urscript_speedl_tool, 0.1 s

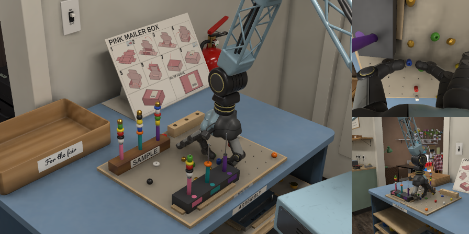R 137 896 1341, -5 100 3, -78 -6 62, 24, tips 0 -25 157, 30 124 157, 0 22 159, -30 124 157. Camera 919, 1 49 87, 100 -1 0

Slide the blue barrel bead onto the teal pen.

speedl(in_tool([0.007, 0.002, 0.013, 0.00, 0.00, 0.00]), a=5)
rq_move(229)
set_thumb([0.000, 0.040, -0.021])
set_index([0.000, -0.036, 0.027])
set_middle([0.000, -0.070, -0.027])
set_ring([0.000, -0.042, 0.023])
